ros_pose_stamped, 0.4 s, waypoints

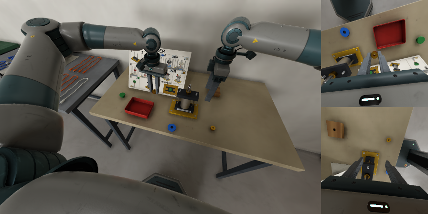R 578 -101 200, 0 0 -100, -100 1 0, 82. L 565 179 155, 0 0 -100, 12 99 0, 25. Base. Head 16 51. Camera 130 21 582, 60 17 -78, 27 -96 0
right_pose: {position: {x: 0.5784, y: -0.1010, z: 0.2001}, orientation: {x: 0.702, y: -0.712, z: 0.000, w: 0.003}}
right_gripper: {position: 0.0823}
left_pose: {position: {x: 0.5647, y: 0.1788, z: 0.1552}, orientation: {x: 0.061, y: 0.998, z: -0.001, w: 0.002}}
left_gripper: {position: 0.0255}
base: {forward: 0.0000, left: 0.0000, turn_left: 0.000}
head: {pan: 0.273, tilt: 0.891}

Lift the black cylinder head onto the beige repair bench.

right_pose: {position: {x: 0.6010, y: -0.0076, z: 0.1924}, orientation: {x: 0.703, y: -0.712, z: 0.001, w: 0.000}}
left_pose: {position: {x: 0.5322, y: 0.3016, z: 0.1065}, orientation: {x: 0.196, y: 0.981, z: 0.000, w: 0.001}}
left_gripper: {position: 0.0005}
base: {forward: -0.0001, left: 0.0000, turn_left: 0.000}
head: {pan: 0.272, tilt: 0.891}
